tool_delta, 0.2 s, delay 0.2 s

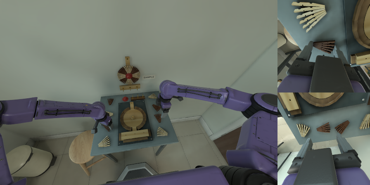R 152 542 341, 0 100 0, -15 0 99, 84. L -226 642 275, 0 100 0, 93 0 -36, 71. Base. Camera 1461, 0 73 68, 100 0 0

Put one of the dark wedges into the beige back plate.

R499511500500500490500 L501502477500500503490 B500500500
